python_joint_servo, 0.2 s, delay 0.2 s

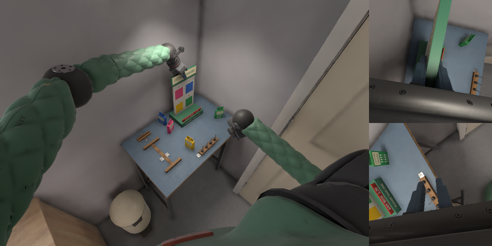R joints -15 41 2 125 23 -91 109, 533 -491 967, 29 -22 -93, -96 -4 -29, 22. L joints 82 -10 -103 46 102 -48 -19, 938 -365 1105, 17 -46 -87, -94 -34 0, 15. Torso joints 938. Base. Head -23 49. Camera 131 -36 1693, 60 -25 -76, -39 -92 0
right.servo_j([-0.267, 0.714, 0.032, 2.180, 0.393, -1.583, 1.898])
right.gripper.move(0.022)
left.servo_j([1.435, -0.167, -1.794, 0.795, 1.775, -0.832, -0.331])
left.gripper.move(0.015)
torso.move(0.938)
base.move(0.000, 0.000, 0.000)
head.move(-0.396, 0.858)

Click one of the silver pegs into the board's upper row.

right.servo_j([-0.026, 0.720, -0.233, 1.979, 0.370, -1.646, 1.722])
left.servo_j([1.427, -0.173, -1.797, 0.787, 1.775, -0.829, -0.334])
left.gripper.move(0.000)
